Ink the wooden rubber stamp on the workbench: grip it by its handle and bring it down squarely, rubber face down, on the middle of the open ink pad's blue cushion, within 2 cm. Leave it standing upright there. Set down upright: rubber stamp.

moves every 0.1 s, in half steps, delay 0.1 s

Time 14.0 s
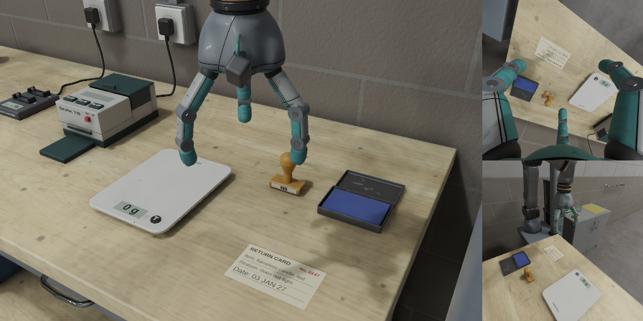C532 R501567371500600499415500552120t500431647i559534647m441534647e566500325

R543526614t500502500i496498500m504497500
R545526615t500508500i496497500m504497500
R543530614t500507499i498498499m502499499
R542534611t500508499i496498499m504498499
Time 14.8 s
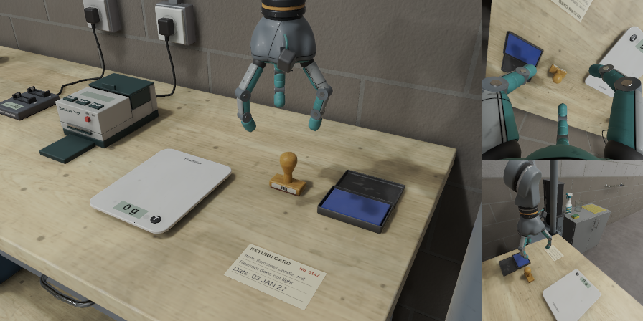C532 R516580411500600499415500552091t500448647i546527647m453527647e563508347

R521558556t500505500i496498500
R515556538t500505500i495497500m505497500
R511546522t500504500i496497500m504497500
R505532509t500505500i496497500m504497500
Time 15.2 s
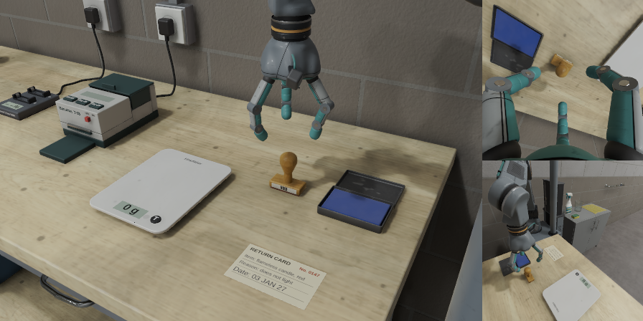C532 R519590421500600500415500552079t500454647i542524647m458524647e561513356

R504518501t500505500i496498500m504498500
Ri496498500m505498500
Rt500503499i495497499m505497499
Rt500508498i489494498m511494498
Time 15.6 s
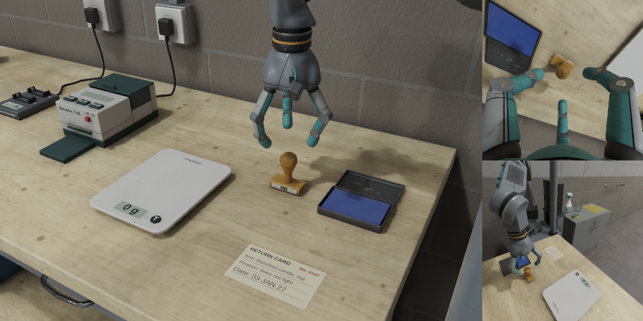C532 R519594422500600500415500552070t500459647i538522647m462522647e561514357

Rt500502500i497498500m503498500
Rt500498501i501501501m498501501
hold
hold
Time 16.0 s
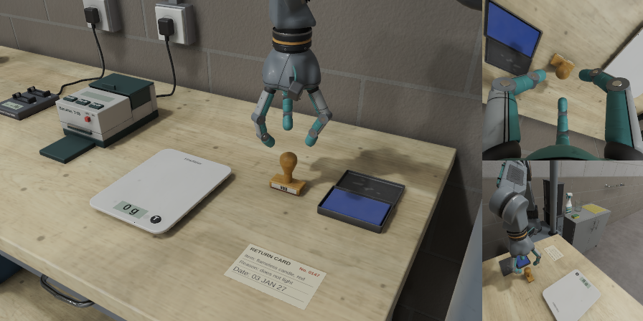C532 R519594422500600500415500552061t500461646i534519646m467519646e561514357

hold
R503496497
hold
R503498499
hold
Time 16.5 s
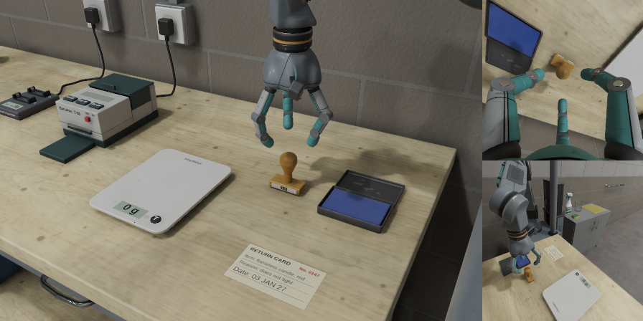C532 R520594422500600500415500552065t500459647i535520647m465520647e561514357

hold
R501510498t500505500i496497500m505497500
R501524498
R500540500t500505500i495497500
R502548501t500505500i495498500m505497500
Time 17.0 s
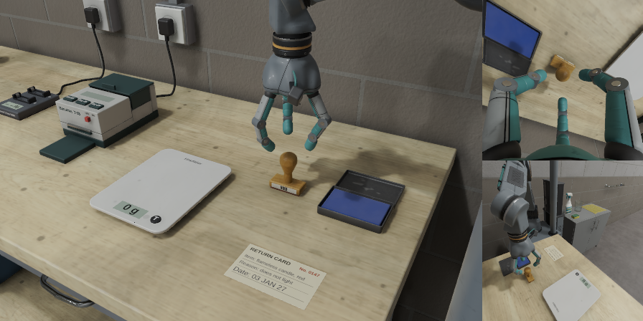C532 R519597422500600500415500552057t500464647i532518647m468518647e561514357

R502550501t500504499i495498499m505497499
R502544501t500509497i489493496m512493496
R502534501t500503499i496497499m504498499
R500524500t500506499i492495498m507496498
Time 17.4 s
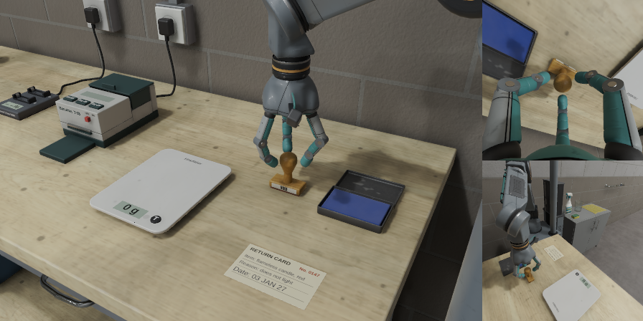C532 R519605422500600500415500552040t500471645i524514645m476514645e560516359

Rt500496502i505503502m495503502
hold
R503498499
Rt500505501i496498501m504498501
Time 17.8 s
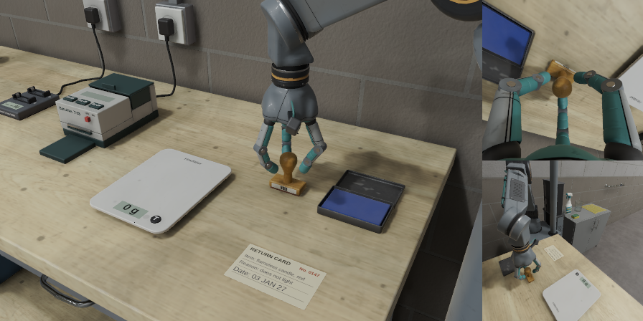C532 R519608422500600500415500552045t500469646i526515646m474515646e559517360

R503498499t500512500i490495500m510494500
Rt500513500i490494500m510494500
Ri492496500m507496500
Rt500507498i492495497m508495497
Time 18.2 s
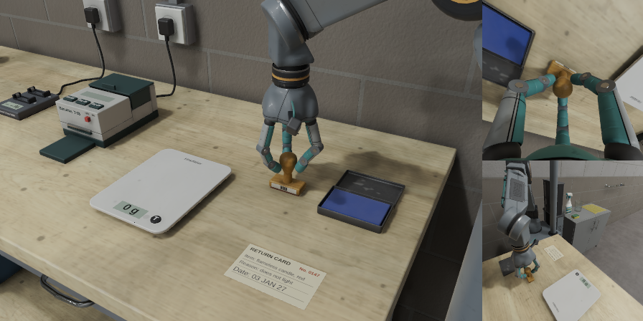C532 R519608422500600500415500552026t500479647i519511647m482510647e559517360

Rt500514493i482490490m517490490
Rt500521488i474484482m526485482
Rt500517490i479487486m521488486
Rt500512493i484489490m516491491
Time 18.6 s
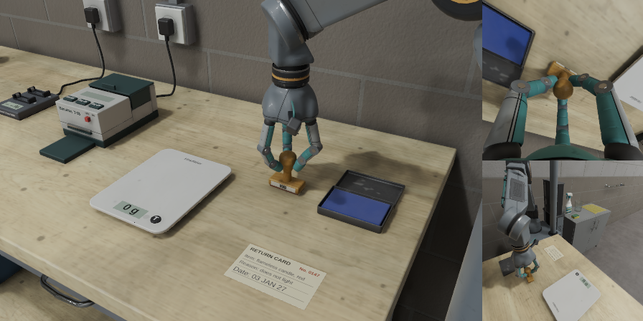C532 R519608422500600500415500552020t500482646i516510646m485508645e559517360

Rt500513494i483489490m517491491
hold
Rt500514493
R503496499
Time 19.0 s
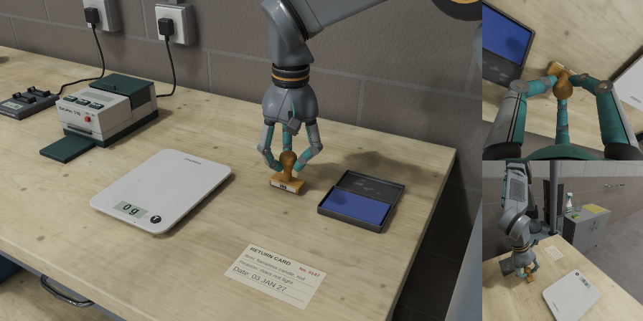C532 R519608422500600500415500552020t500482646i516509645m484508645e559517360

R503484499
R506470496
R519452486
R536442474
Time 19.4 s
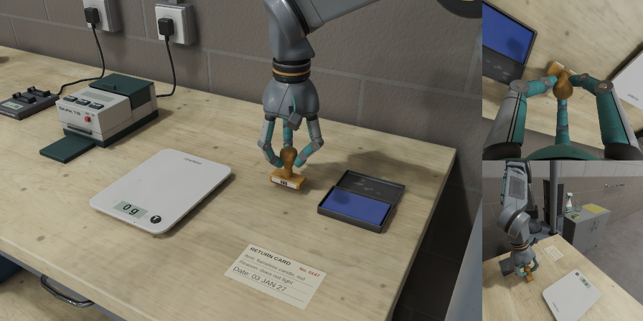C532 R520605422500600500415500552020t500482645i516510645m484508645e560516359

R560452457500498500500
R577472447
R586490440500496500500
R586498440t500516492i480487487m520490488
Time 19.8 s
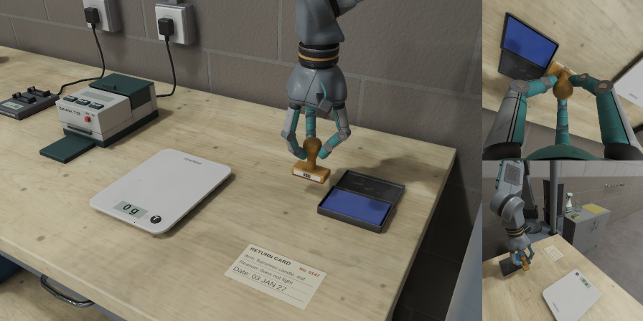C532 R531598414500600500414500551020t500482645i516510645m484508645e567509351

R580504444t500518491i477485485m523489486
R569510452498498499500t500521489i475484482m525487483
R548516465t500518490i478485485m522489486
R527520481t500516492i480487487m519490489
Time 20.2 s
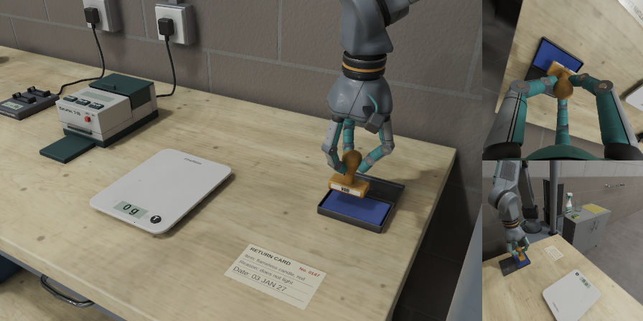C532 R544599405500600500413500550020t500482645i516509645m485508645e576502342

R512514492t500514493i482488489m517492491
R505506498
hold
hold
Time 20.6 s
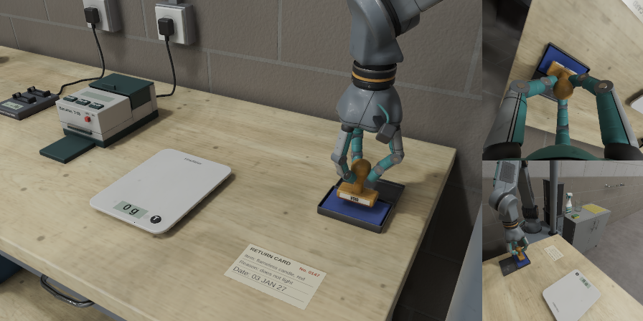C532 R546602403500600500413500550020t500482645i516509645m485509645e577502341

hold
R501504498
R502510501497500501500
R502516501
R501516503497500501500
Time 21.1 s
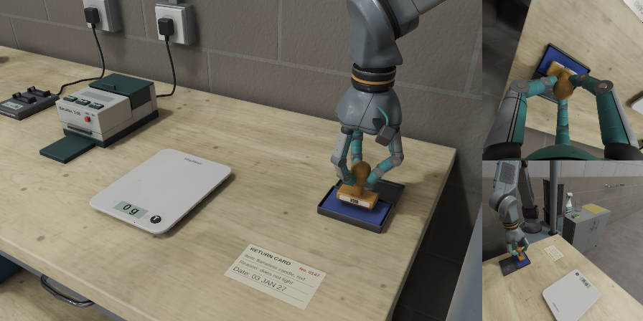C532 R546603403500600499413500550020t500482645i516509645m485509645e577502341

R502512501
R503508499
R503504499
hold
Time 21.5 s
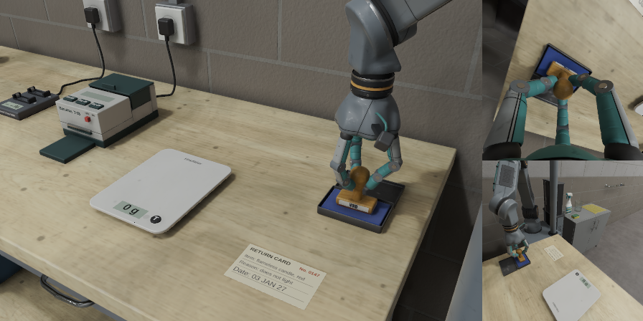C532 R546605403500600498413501550020t500482645i516509645m485509645e576503343

Rt500516492i479487487m519490489
Rt500518490i477485484m522488486
Rt500520489i474484482m524487484
Rt500515492i480487487m519490489
Rt500505498i493496497m507496497
Rt500499500i501501500m499501500
Rt500497500i503502500m497502500
Rt500495500i504502500m496503500
Rt500490501i508505501m491505501
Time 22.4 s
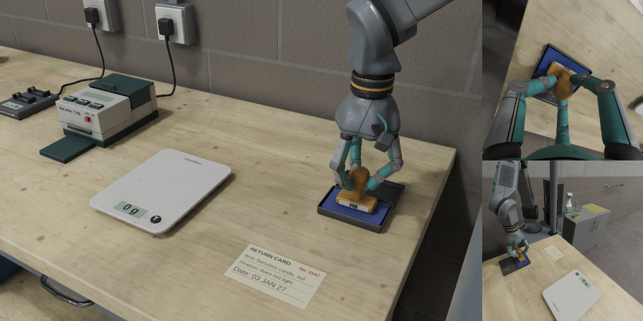C532 R546606403500600498413501550025t500480645i519511645m483510645e576503343

Ri507504501
hold
hold
hold
